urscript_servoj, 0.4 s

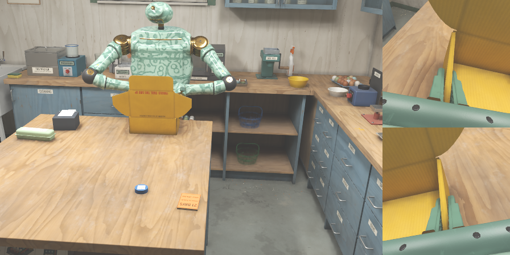R joints 64 35 -109 126 29 -119 147, 430 -128 76, 87 -5 -49, -5 -100 0, 9. L joints 50 39 -93 126 14 -103 124, 441 121 76, 88 -4 -48, -4 -100 0, 9. Torso joints 383. Base. Camera 2470 198 764, -94 0 -35, -1 100 2
servoj([1.1156, 0.6033, -1.9055, 2.2064, 0.4982, -2.0730, 2.5617]) # right
rq_move(234) # right
servoj([0.8737, 0.6782, -1.6255, 2.1909, 0.2391, -1.8000, 2.1689]) # left
rq_move(234) # left
set_torso([0.383])
set_base([0.000, 0.000, 0.0000])

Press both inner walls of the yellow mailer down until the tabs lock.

servoj([1.2213, 0.6248, -1.8366, 2.1895, 0.8180, -1.8825, 2.4130]) # right
rq_move(235) # right
servoj([0.9528, 0.6662, -1.5196, 2.1680, 0.6781, -1.8068, 2.0589]) # left
rq_move(235) # left
set_base([0.000, 0.000, 0.0003])
